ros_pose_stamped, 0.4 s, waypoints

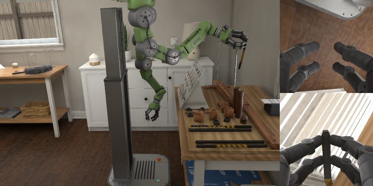R 677 -70 1190, 83 -45 -34, -55 -53 -65, 6, tips 18 -11 145, 18 11 145, -18 11 146, -18 -11 145. L 75 288 547, -36 -2 -93, -88 -33 34, 20, tips 18 18 146, 18 -18 146, -18 -18 146, -18 18 146. Base. Camera 211 -1610 1402, -10 94 -31, 99 9 -5
right_pose: {position: {x: 0.6770, y: -0.0703, z: 1.1897}, orientation: {x: -0.661, y: 0.480, z: -0.571, w: 0.075}}
right_gripper: {position: 0.0058}
right_thumb: {thumb_x: 0.0183, thumb_y: -0.0110, thumb_z: 0.1450}
right_index: {index_x: 0.0184, index_y: 0.0107, index_z: 0.1455}
right_middle: {middle_x: -0.0184, middle_y: 0.0113, middle_z: 0.1457}
right_ring: {ring_x: -0.0184, ring_y: -0.0105, ring_z: 0.1453}
left_pose: {position: {x: 0.0754, y: 0.2882, z: 0.5465}, orientation: {x: 0.802, y: -0.568, z: -0.143, w: 0.112}}
left_gripper: {position: 0.0204}
left_thumb: {thumb_x: 0.0184, thumb_y: 0.0182, thumb_z: 0.1463}
left_index: {index_x: 0.0184, index_y: -0.0181, index_z: 0.1464}
left_middle: {middle_x: -0.0184, middle_y: -0.0184, middle_z: 0.1465}
left_ring: {ring_x: -0.0184, ring_y: 0.0184, ring_z: 0.1465}
base: {forward: 0.0000, left: 0.0000, turn_left: 0.000}

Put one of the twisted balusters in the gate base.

right_pose: {position: {x: 0.6764, y: 0.0677, z: 1.2127}, orientation: {x: -0.689, y: 0.282, z: -0.665, w: 0.066}}
right_gripper: {position: 0.0000}
right_thumb: {thumb_x: 0.0184, thumb_y: 0.0152, thumb_z: 0.1291}
right_index: {index_x: 0.0184, index_y: -0.0285, index_z: 0.1184}
right_middle: {middle_x: -0.0184, middle_y: -0.0287, middle_z: 0.1178}
right_ring: {ring_x: -0.0184, ring_y: 0.0269, ring_z: 0.1195}
left_pose: {position: {x: 0.0754, y: 0.2884, z: 0.5464}, orientation: {x: 0.803, y: -0.568, z: -0.143, w: 0.112}}
left_thumb: {thumb_x: 0.0184, thumb_y: 0.0184, thumb_z: 0.1464}
left_index: {index_x: 0.0184, index_y: -0.0184, index_z: 0.1464}
left_middle: {middle_x: -0.0184, middle_y: -0.0187, middle_z: 0.1466}
left_ring: {ring_x: -0.0184, ring_y: 0.0186, ring_z: 0.1466}
